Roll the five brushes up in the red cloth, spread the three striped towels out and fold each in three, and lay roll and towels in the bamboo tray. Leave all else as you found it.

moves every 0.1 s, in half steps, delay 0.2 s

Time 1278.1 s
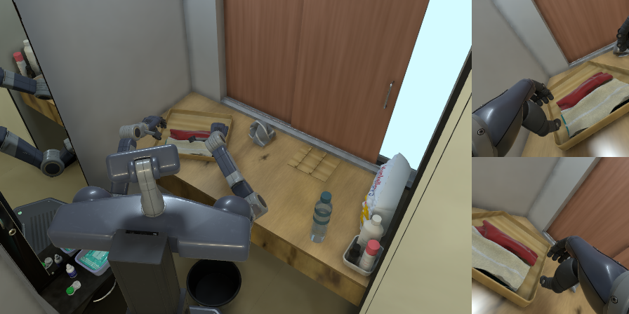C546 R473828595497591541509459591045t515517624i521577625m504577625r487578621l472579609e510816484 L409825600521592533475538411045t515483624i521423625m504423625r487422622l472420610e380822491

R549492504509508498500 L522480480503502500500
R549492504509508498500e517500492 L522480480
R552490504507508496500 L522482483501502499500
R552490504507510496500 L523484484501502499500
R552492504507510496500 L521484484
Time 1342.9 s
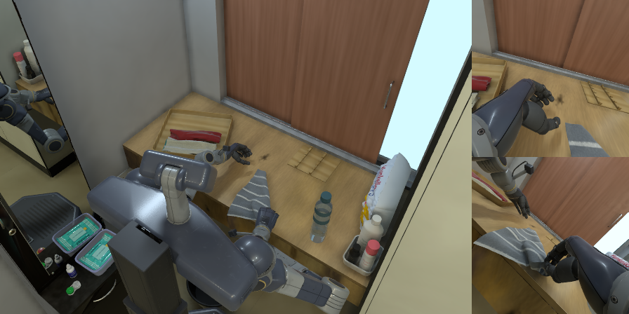C546 R522849497514584552523447581000t517546621i522559626m504555624r487551622l472553609e567811396 L506848582578562497486513402038t515479625i521427625m504427625r487426622l473424609e433836487

L486472499507502505500
L485470498508502503500
L486472496506502503500
L492482497503500503500
hold
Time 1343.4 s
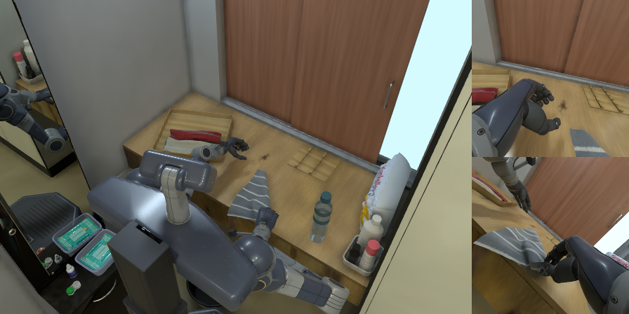C546 R522849497514584552523447581000t517546621i522559626m504555624r487551622l472553609e567811396 L502840583576565501484519403039t515480625i521426625m504426625r487425622l473423609e432836488

hold
hold
L490492480507500502500t500502500i500499500m500499500r500499500l500499500
R500500497 L478484461513502505500
L474480453517502506500t500501500l500499500
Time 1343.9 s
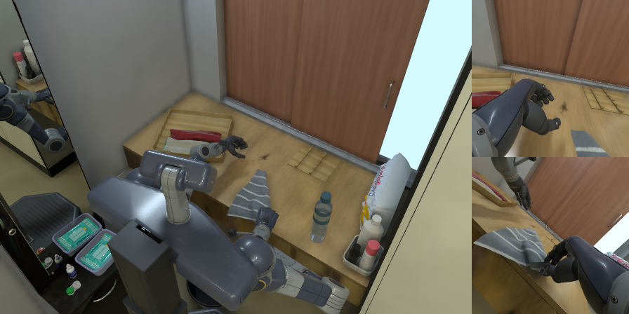C546 R522849497514585552523447581000t517546621i522559626m504555624r487551622l472553609e567811396 L501839582575566503484521404040t515480625i521426625m504426625r487425622l473423609e432837486

R502498496501502501500 L475482452517500506500
R503500497 L477484454514500506500
L478484455514502506500
R501500499 L475484455515502505500
R501500499 L475484455515502505500
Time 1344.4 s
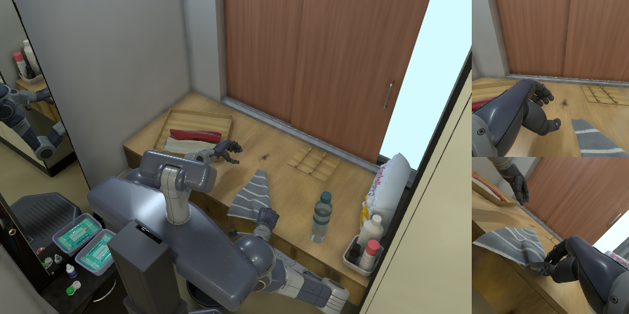C546 R523850497514584552524446581000t517546621i522559626m504555624r487551622l472553609e566812395 L494834569570570512482534408042t515482625i521425625m504425625r487424622l473422609e427841474

R503502497 L478488452514502506500
R503502497500502503500 L480492448514500506500
L481496447514500506500
R500500497 L483500445517502506500
R501500499 L486506443517502506500
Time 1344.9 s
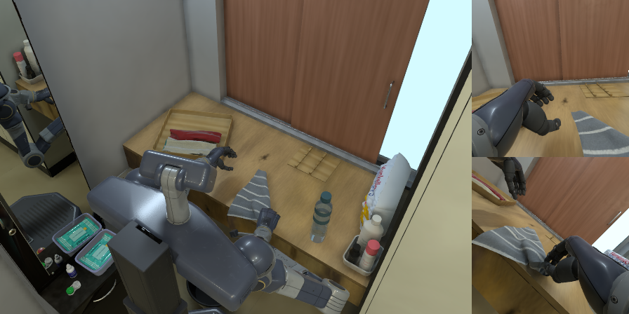C546 R523850497513585552525447581000t517546621i522559626m504555624r487551622l472553609e566812394 L488831556566572522479546414042t515482625i521425625m504425625r487424622l473422609e422843459

R503500497 L487508441514502506500
R503500497500502500500 L487508438514502506500
R500502497 L487510438517500506500
R500502497 L489512440517500506500
R501500499501500501500 L489512440514502506500
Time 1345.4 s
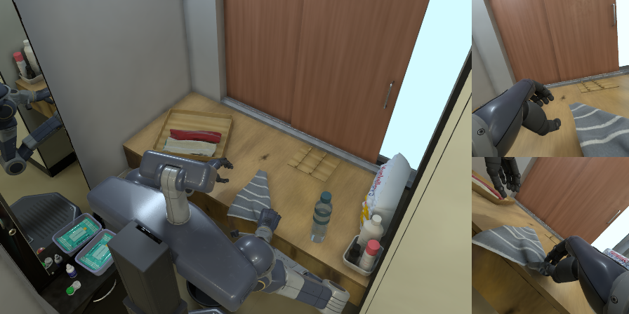C546 R524850496513585551526447581000t517546621i522559626m504555624r487551622l472553609e567811394 L484833542562572531475556421042t515482625i521425625m504425625r487424622l473422609e416841443

R501500499e504494502 L490514441514502506500
L492520443517500506500
R501500499500502500500 L496526445517500506500
R501500499 L498528448517502506500
L500532449515502508500
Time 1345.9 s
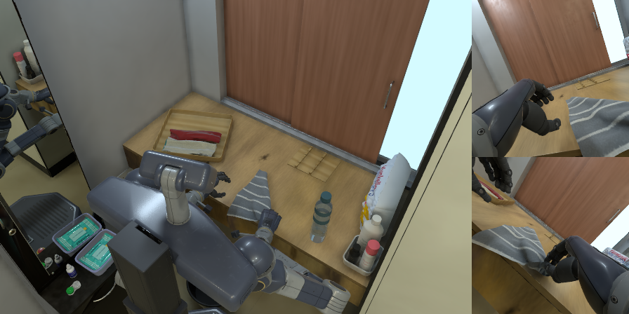C546 R525851496513584552527447580000t517546621i522559626m504555624r487551622l472553609e567811393 L482839525557570543470567432042t515482625i521425625m504425625r487424622l473422609e401831422

R499500499 L501536453515500508500
L502536458517500506500
L505536463515502505500
R499500499 L504536472510502505500
L502536479506500503500
